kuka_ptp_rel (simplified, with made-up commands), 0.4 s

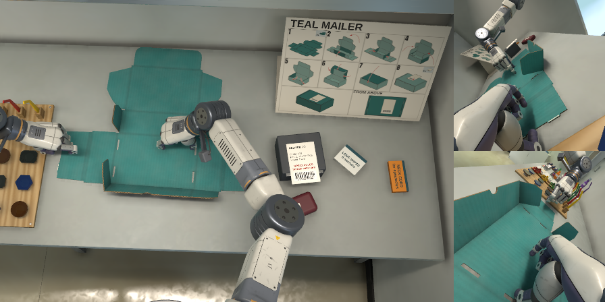R joints 58 19 -66 56 93 -66 -70, 608 -59 836, 2 0 -100, -4 100 0, 45, tips 15 6 124, 15 89 124, 6 43 74, -10 40 66, -22 39 60. L joints 59 43 -75 54 127 -71 -98, 577 260 840, 0 -20 -98, 3 98 -20, 27, tips 16 -17 106, 16 -76 107, 6 -44 74, -10 -40 66, -21 -39 60. Torso joints 743. Base. Camera 104 -216 2201, 34 1 -94, 4 -100 0

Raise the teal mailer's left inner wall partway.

R: GRIP(29.8)
L: PTP_REL {A1 -0.98, A2 -2.16, A3 0.25, A4 -3.12, A5 -0.21, A6 -0.44, A7 -1.83}
L: GRIP(27.1)
